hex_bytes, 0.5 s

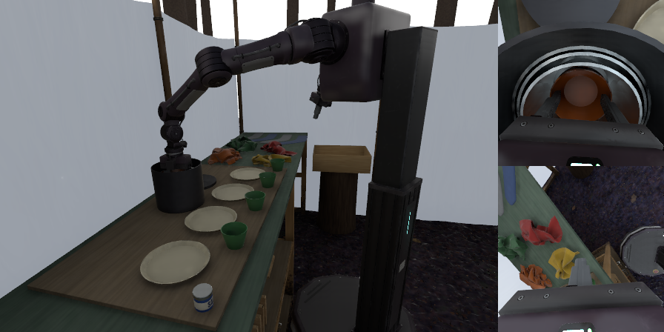R 354 201 1465, -20 95 23, 62 31 -72, 0. L -291 378 980, 1 100 0, 96 -1 -27, 76. Base. Camera 1266, -1 30 95, 100 4 0

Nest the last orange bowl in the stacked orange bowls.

800800800800800800FFF80080784B7FF7FA81D667800800800
